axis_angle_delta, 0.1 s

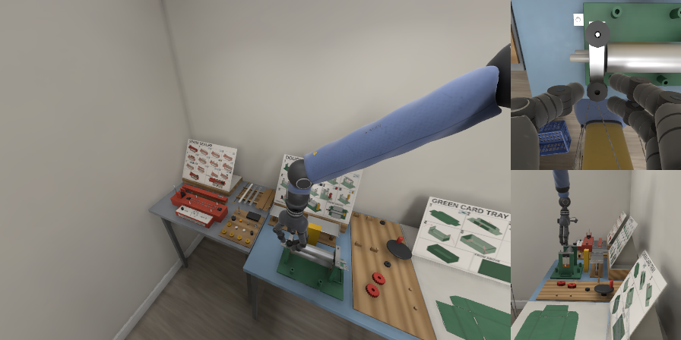R 584 84 175, -1 0 -100, -4 -100 0, 28, tips 0 -26 176, 15 25 178, -15 25 178. Base. Camera 138 34 828, 75 35 -56, 42 -91 0

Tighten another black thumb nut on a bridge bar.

position: -0.1 -0.1 0.0; rotation: 0.02 0.01 1.00 25.0; gripper: 2.8; thumb: 0.0 0.0 0.0; index: 0.0 0.0 0.0; middle: 0.0 0.0 0.0
base: 0.0 0.0 0.0
